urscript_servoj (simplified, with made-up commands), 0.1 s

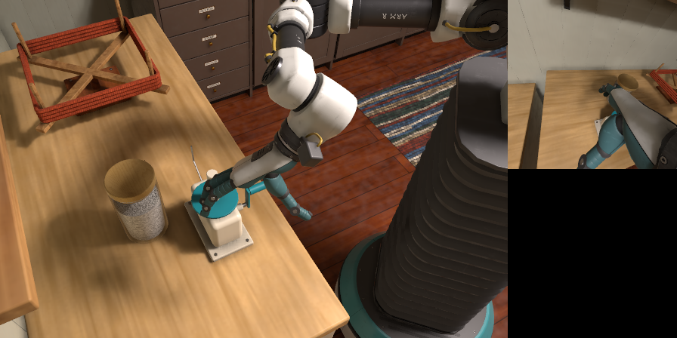R joints 11 84 105 -127 85 -80, 438 -488 1125, 35 14 -93, 20 -98 -7, 96, tips 15 -36 106, 21 130 107, 4 131 108, -13 131 104, -30 123 85. Torso joints 416. Camera 805 -372 1736, -60 -19 -78, -31 95 0
servoj([0.1962, 1.4733, 1.8314, -2.2200, 1.4773, -1.4047])
rq_move(0)
set_thumb([0.015, -0.036, 0.106])
set_index([0.021, 0.130, 0.107])
set_middle([0.004, 0.131, 0.108])
set_ring([-0.013, 0.131, 0.104])
set_little([-0.030, 0.123, 0.085])
set_torso([0.416])

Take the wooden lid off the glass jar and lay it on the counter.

servoj([0.1534, 1.5319, 1.7218, -2.2217, 1.4284, -1.4547])
set_middle([0.004, 0.130, 0.108])
set_little([-0.031, 0.125, 0.084])
